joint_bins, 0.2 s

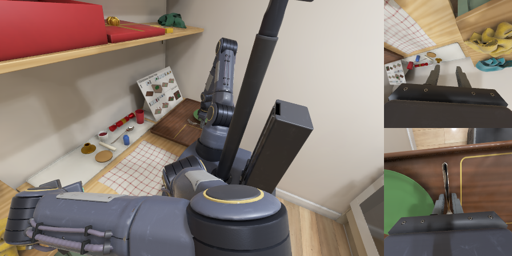R joints 55 27 -7 121 -24 16 -38, 215 -476 778, 0 0 -100, 2 100 0, 18. L joints -43 -32 -72 122 -8 41 -69, 345 373 1010, 58 -38 -72, 54 84 0, 40. Torso joints 510. Base. Camera -40 505 1472, 26 -77 -58, -91 -39 11

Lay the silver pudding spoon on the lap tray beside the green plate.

124 113 130 131 131 141 130 61 128 128 128 128 128 128 128 93 128 128 128 128
